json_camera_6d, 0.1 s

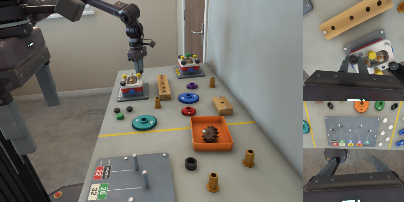R -166 25 305, 9 87 49, 14 48 -87, 110. L -61 -153 1060, 9 87 49, -47 47 -75, 26. Base. Camera 470, -9 -87 -49
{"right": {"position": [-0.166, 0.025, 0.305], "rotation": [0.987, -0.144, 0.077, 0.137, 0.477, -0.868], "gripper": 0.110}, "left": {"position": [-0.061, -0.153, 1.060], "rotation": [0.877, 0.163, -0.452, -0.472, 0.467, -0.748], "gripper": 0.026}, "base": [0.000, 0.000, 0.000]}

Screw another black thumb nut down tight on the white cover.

{"right": {"position": [-0.165, 0.025, 0.305], "rotation": [0.987, -0.145, 0.076, 0.137, 0.476, -0.868], "gripper": 0.110}, "left": {"position": [-0.061, -0.151, 1.061], "rotation": [0.531, 0.374, -0.760, -0.843, 0.325, -0.429], "gripper": 0.017}, "base": [0.000, 0.000, 0.000]}
